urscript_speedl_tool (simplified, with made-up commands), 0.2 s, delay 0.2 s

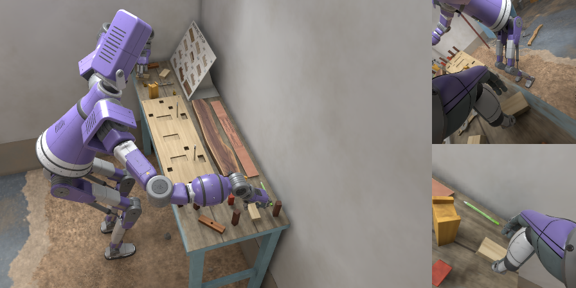R 256 1268 881, 0 100 0, 96 0 27, 62, tips 15 8 124, 23 86 125, 6 85 125, -10 40 66. L -343 1280 1807, 0 100 0, 8 0 100, 55, tips 15 -12 124, 24 -82 125, 6 -82 125, -10 -40 66. Base. Camera 2107, 5 72 70, 100 -7 0

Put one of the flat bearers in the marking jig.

right: speedl(in_tool([0.000, 0.000, 0.000, 0.00, 0.00, 0.00]), a=5)
right: rq_move(91)
right: set_thumb([0.000, 0.000, 0.000])
right: set_index([0.000, 0.000, 0.000])
right: set_middle([0.000, 0.000, 0.000])
right: set_ring([0.000, 0.000, 0.000])
left: speedl(in_tool([0.001, 0.000, 0.036, 0.00, 0.00, 0.02]), a=5)
left: rq_move(138)
left: set_thumb([0.000, 0.000, 0.000])
left: set_index([0.000, 0.000, 0.000])
left: set_middle([0.000, 0.000, 0.000])
left: set_ring([0.000, 0.000, 0.000])
set_base([0.000, 0.000, 0.00])
